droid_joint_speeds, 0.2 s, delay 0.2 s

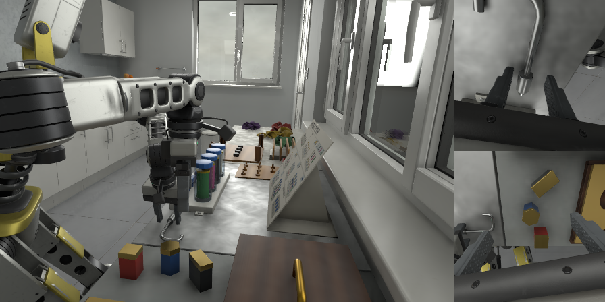R joints 130 81 -122 125 -81 92 -119, 330 -330 181, 0 0 -100, -30 -95 0, 110. L joints 81 -14 -105 82 77 -89 -23, 340 -101 15, 14 21 -97, -85 53 0, 44. Torso joints 327. Base. Camera 186 -909 420, 36 90 -24, 93 -37 3

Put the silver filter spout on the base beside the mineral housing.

[0.00, 0.00, 0.00, 0.00, 0.00, 0.00, 0.00, 0.00, 0.00, 0.00, 0.00, 0.00, 0.00, 0.00, -0.01, 1.00, 0.000, 0.000, 0.000, 0.00]
